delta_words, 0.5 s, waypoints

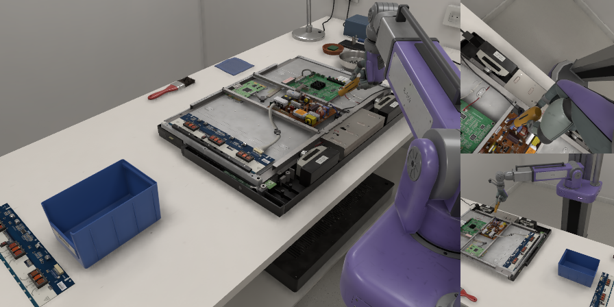R 380 596 1160, -46 75 48, 53 67 -53, 3, tips 15 29 122, 16 61 122, 7 33 70, -8 29 64, -18 31 57. Camera 1596, -1 59 80, 100 2 0

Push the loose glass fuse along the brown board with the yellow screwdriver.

R left 1 near 3 close 3t505532485i506467486m500500501r500500500l501500500
